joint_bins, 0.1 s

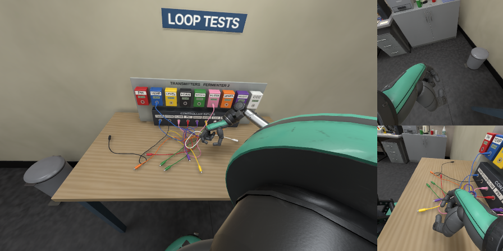R joints -26 53 35 96 105 -86 -37, 307 -425 99, -29 43 -85, 85 53 -2, 11, tips 18 28 107, 18 66 108, 6 44 74, -10 40 66, -21 39 60. L joints 75 99 -81 113 64 -52 91, 459 463 176, 26 -37 -89, -56 -81 18, 10, tips 17 -30 106, 18 -65 108, 6 -43 74, -10 -40 66, -22 -39 59. Torso joints 293. Base. Head -43 37. Camera 97 -59 558, 54 -54 -64, -68 -73 5

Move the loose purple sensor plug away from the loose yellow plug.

140 134 112 123 131 125 119 30 128 128 128 128 128 128 128 128 128 128 128 128 128 128 128 128 128 128 128 128 128 128 25 128 128 128 128 128 128 128 128 128 128 128 128 128 128 128 128 128 128 128 128 128
